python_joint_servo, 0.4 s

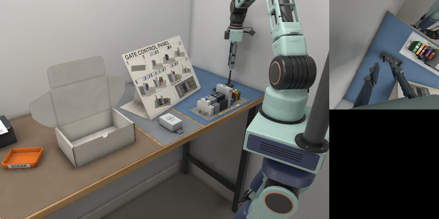R joints 54 38 2 83 -1 59 -79, 375 -449 134, 0 0 -100, -47 88 0, 35. Torso joints 430. Base. Camera -66 886 617, 47 -73 -49, -84 -54 0
arm.servo_j([0.946, 0.661, 0.042, 1.454, -0.026, 1.025, -1.385])
arm.gripper.move(0.035)
torso.move(0.430)
base.move(0.000, 0.000, 0.000)

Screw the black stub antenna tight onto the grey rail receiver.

arm.servo_j([0.939, 0.674, 0.037, 1.458, -0.034, 1.007, -1.379])
